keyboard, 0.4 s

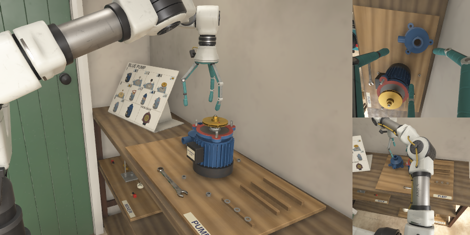R 104 265 970, -1 100 -1, 100 1 7, 120, tips 0 -67 199, 57 33 199, -57 33 199. Camera 460, 0 31 95, 100 -1 0

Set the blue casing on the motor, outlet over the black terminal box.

> a4 f58 w33 e8
